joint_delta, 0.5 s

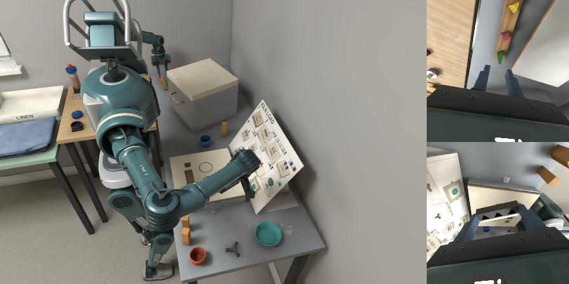R joints 100 76 -104 107 -65 82 -86, 376 -313 196, -16 37 -91, -91 -41 -1, 87. L joints 54 105 -87 72 121 -68 -122, 214 667 100, 3 -21 -98, 99 17 0, 34. Torso joints 476. Base. Camera 176 -957 1038, 16 71 -69, 98 -21 0

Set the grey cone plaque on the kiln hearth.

R443412485535466478386490 L500499498499501502499500 T501 B500500500
